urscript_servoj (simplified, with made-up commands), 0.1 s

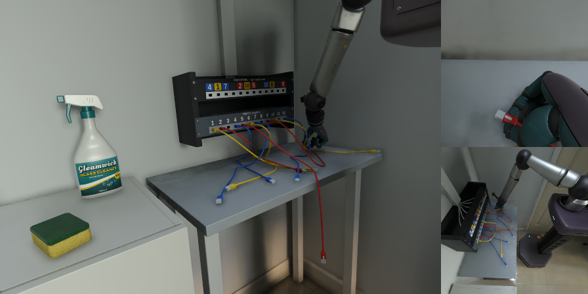R joints 34 85 14 74 68 -27 12, 594 -281 797, 56 12 -82, -28 -90 -32, 2, tips 13 34 124, 16 57 124, 6 44 70, -10 41 61, -21 39 55. Torso joints 871. Base. Camera -43 588 1031, 82 -53 -20, -56 -83 -8
servoj([0.5899, 1.4865, 0.2394, 1.2919, 1.1946, -0.4715, 0.2137])
rq_move(250)
set_thumb([0.013, 0.034, 0.124])
set_index([0.016, 0.057, 0.124])
set_middle([0.006, 0.044, 0.070])
set_ring([-0.010, 0.041, 0.061])
set_little([-0.021, 0.039, 0.055])
set_torso([0.871])
set_base([0.000, 0.000, 0.0000])

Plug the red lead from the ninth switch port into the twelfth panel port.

servoj([0.5978, 1.4514, 0.2406, 1.3300, 1.1921, -0.4727, 0.2184])
rq_move(255)
set_thumb([0.016, 0.042, 0.122])
set_index([0.017, 0.050, 0.122])
set_middle([0.006, 0.044, 0.067])
set_ring([-0.010, 0.041, 0.058])
set_little([-0.021, 0.039, 0.053])
set_base([0.000, 0.000, -0.0002])
